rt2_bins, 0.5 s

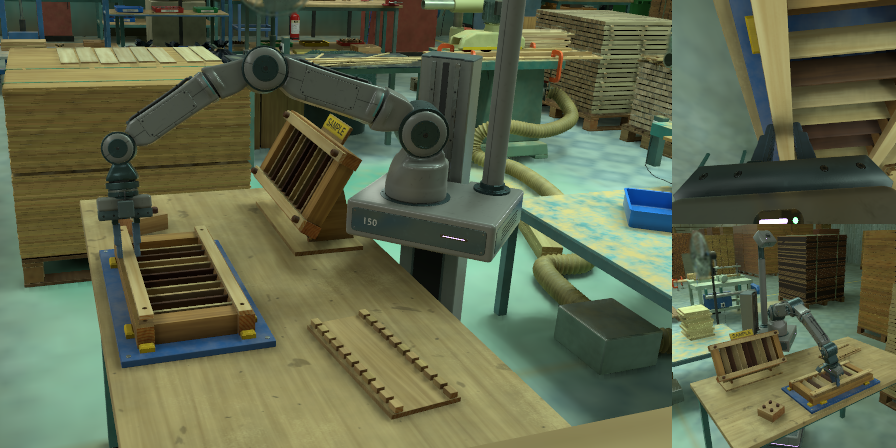R 499 -495 91, 18 19 -96, -71 71 1, 25. Base. Camera 1730 534 754, -86 -38 -35, -42 91 4

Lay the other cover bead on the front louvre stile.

0 129 129 121 128 128 128 255 128 128 128
